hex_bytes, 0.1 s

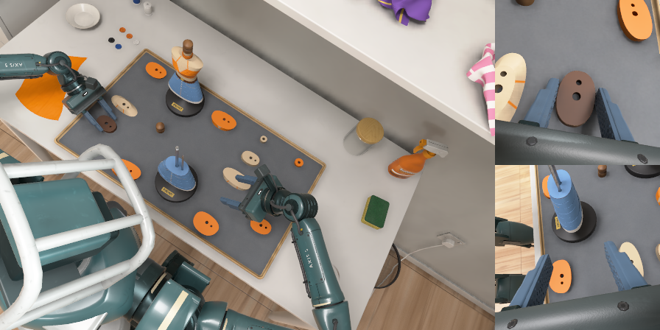R 127 880 276, -61 70 37, 53 1 85, 63. L -247 1051 526, 56 71 -43, -61 0 -79, 45. Base. Camera 1074, 17 92 36, 98 -18 0

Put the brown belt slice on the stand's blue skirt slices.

8008008008008008006E28968007798008008009FE800800800
